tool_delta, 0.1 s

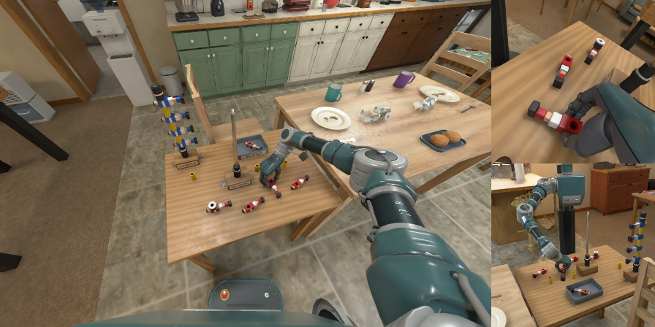R 113 632 392, 10 97 -21, -90 0 -43, 21, tips 14 28 125, 24 64 126, 6 64 126, -10 43 56, -22 42 50. Base. Head 0 51. Camera 654, 0 78 62, 100 0 0

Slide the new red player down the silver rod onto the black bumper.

R500500500500500500503t500499500i500503500m500503500r500500500l501499501 B500500500 E500500
